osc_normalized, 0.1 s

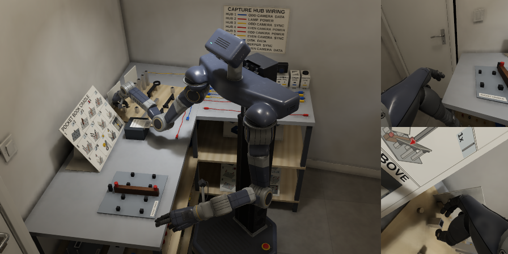R 243 -792 60, -38 -27 -88, 58 -82 0, 38, tips 15 21 124, 24 73 125, 6 73 126, -10 40 66, -22 39 60. L 502 174 117, 15 -57 -80, -95 15 -28, 96, tips 15 12 123, 23 -106 124, 6 -106 125, -10 -40 66, -21 -39 60. Base. Camera 925 1011 1260, -44 -67 -60, -82 57 -5

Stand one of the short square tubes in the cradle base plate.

[-0.009, -0.008, -0.030, 0.000, 0.000, 0.000, 0.22, 0.000, 0.000, 0.000, 0.000, 0.000, 0.000, 0.000, 0.000, 0.000, 0.000, 0.000, 0.000, 0.000, 0.000, 0.000, 0.000, 0.000, 0.000, 0.000, 0.000, 0.000, -1.00, 0.000, 0.000, 0.000, 0.000, 0.000, 0.000, 0.000, 0.000, 0.000, 0.000, 0.000, 0.000, 0.000, 0.000, 0.000, 0.000, 0.000, 0.000]
